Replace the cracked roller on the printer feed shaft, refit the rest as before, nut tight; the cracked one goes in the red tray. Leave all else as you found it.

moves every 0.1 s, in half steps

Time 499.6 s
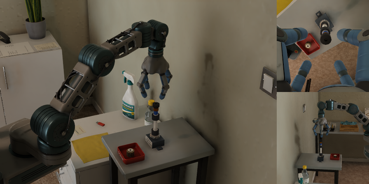C528 R515688611500600500556500417092t500443658i554500658m500554658r446500658e463634562

R473444507t500465500i539500500m500539500r461500500
R478460506m500527499e487474502
R484472504t500488499i515500499m500515499
R491486504
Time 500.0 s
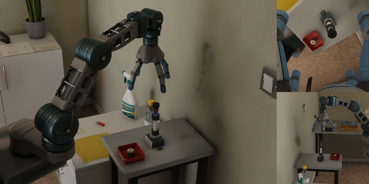C528 R511679612500600500556500417160t500409658i591500658m500591658r409500658e461629562

hold
hold
hold
hold
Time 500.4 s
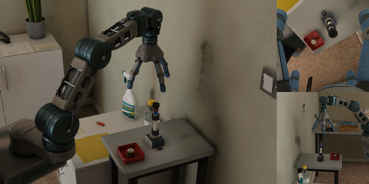C528 R510678612500600500556500417160t500407657i593500658m500594658r406500658e461629562

hold
hold
hold
hold
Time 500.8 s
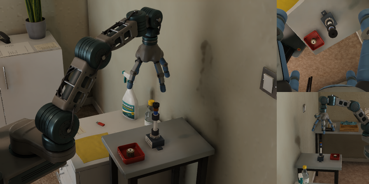C528 R510678612500600500556500417160t500407657i593500658m500594658r406500658e461629562

done
